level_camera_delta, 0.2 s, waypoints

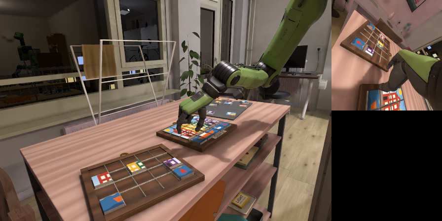R 68 251 598, -15 97 21, -95 -8 -32, 33, tips 14 14 124, 15 81 125, 7 44 74, -10 41 66. Base. Camera 335, -1 29 96, 100 5 0

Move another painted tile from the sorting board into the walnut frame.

R526501545497508501500t500500500i500500500m500500499r500500499 B500500500
